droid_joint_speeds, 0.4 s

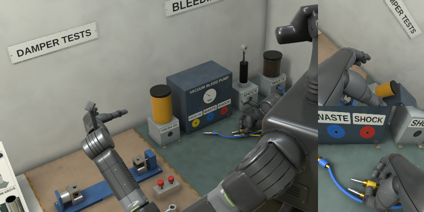R joints -7 27 13 94 25 -55 48, 419 -436 6, 24 37 -90, 67 -73 -12, 10, tips 17 29 107, 17 65 108, 6 43 74, -10 40 66, -22 39 60. L joints 38 25 -9 94 68 -61 65, 587 142 387, 14 -97 -17, -96 -18 21, 96, tips 15 12 123, 21 -106 124, 4 -106 125, -13 -107 122, -28 -104 102. Torso joints 397. Base. Camera -274 889 1124, 55 -63 -54, -79 -61 -8

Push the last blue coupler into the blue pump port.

[-0.03, 0.01, 0.01, 0.03, 0.01, -0.01, 0.00, 0.97, 0.007, 0.017, -0.004, 0.003, -0.013, 0.001, 0.000, 0.000, 0.000, 0.000, 0.000, 0.000, 0.000, 0.000, 0.000, 0.00, 0.00, 0.00, 0.00, 0.00, 0.00, 0.00, 0.00, 0.000, 0.000, 0.000, 0.000, 0.000, 0.000, 0.000, 0.000, 0.000, 0.000, 0.000, 0.000, 0.000, 0.000, 0.000, 0.000, 0.000, 0.000, 0.000]
